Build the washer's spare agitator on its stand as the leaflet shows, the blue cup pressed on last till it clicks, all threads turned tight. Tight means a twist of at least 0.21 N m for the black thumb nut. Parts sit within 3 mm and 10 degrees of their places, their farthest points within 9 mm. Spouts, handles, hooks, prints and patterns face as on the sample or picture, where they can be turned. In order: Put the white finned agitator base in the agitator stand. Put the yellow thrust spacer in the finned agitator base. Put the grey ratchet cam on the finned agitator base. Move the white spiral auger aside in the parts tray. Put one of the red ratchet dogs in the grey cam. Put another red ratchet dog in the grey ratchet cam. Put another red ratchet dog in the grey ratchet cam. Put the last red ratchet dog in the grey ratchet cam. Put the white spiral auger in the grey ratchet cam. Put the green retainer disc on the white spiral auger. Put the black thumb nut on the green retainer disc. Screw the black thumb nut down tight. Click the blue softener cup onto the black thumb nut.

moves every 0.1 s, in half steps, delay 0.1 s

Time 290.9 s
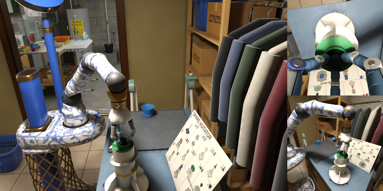C523 R475635454502600501565498576026t500480646i520509646m482511646e435570525

R502500501502614501500
R502500501503614500500
R502500501503614500500i482493492
R503500500504616501500
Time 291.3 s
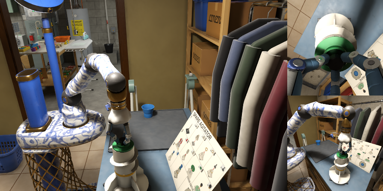C523 R475635454502600501600498504026t500480646i520509646m483510646e438571527

R503500500503616500500e522514508
R503500500502614501500
R503498500502614501500
R503500500503614500500
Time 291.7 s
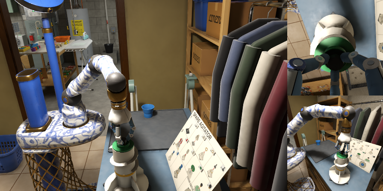C523 R475635454501600501570500429026t500480646i519509646m482510646e443574528

R503500500503616500500
R503500500503616500500
R503500500502614501500e522518505
R503500500502614501500
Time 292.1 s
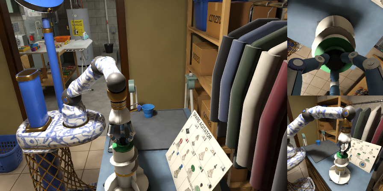C523 R475635454502600501495501400026t500480646i519509646m482509646e445576529

R503500500503616500500
R503500500503616500500
R501500498503614500500e517518501
R501500498502614501500
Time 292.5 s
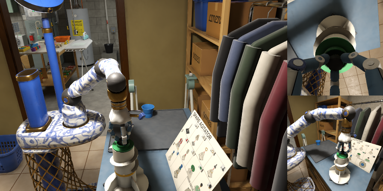C523 R475635454502600501423502436026t500480646i518510646m482510646e449579530

R501500498502612501500
R502500501502600501500i485491492
R500500500503580500500
R500500500503546500500
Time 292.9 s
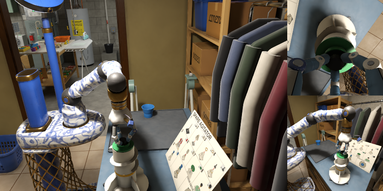C523 R475635454502600501400502506026t500480646i519510646m482510646e452582531

hold
R500498500500502500500
hold
Rt500509496i487494494m511493494
R500500500500498500500t500503499i495498499m504497499
